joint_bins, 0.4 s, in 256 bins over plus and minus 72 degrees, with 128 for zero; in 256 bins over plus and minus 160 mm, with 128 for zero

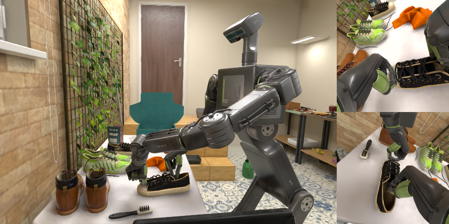R joints 10 12 -53 117 -13 -94 75, 363 -10 65, 0 22 -98, 95 -32 -7, 0, tips 14 39 125, 17 51 126, 6 45 64, -10 43 57, -22 41 52. L joints 64 12 -89 58 94 -52 -36, 498 -21 37, -16 9 -98, -23 97 13, 0, tips 17 -40 106, 19 -50 107, 7 -45 63, -11 -43 56, -22 -42 51. Torso joints 452. Base. Camera 643 811 467, -29 -95 -13, -96 29 2

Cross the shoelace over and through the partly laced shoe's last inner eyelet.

131 124 125 125 128 118 123 0 128 128 128 128 128 128 128 128 128 128 128 128 128 128 128 128 128 128 128 128 128 128 1 128 128 128 128 128 128 128 128 128 128 128 128 128 128 128 128 128 128 128
